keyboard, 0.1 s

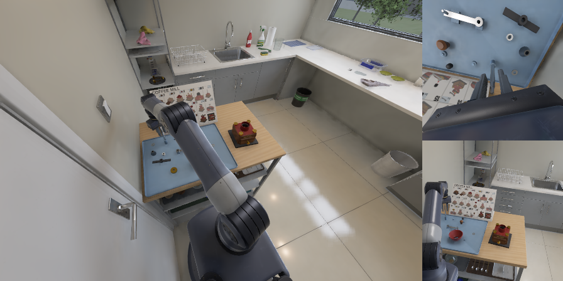R -303 636 600, 1 100 0, -63 1 -77, 26. Base. Camera 747, 0 76 64, 100 0 0

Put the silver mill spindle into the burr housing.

> x26
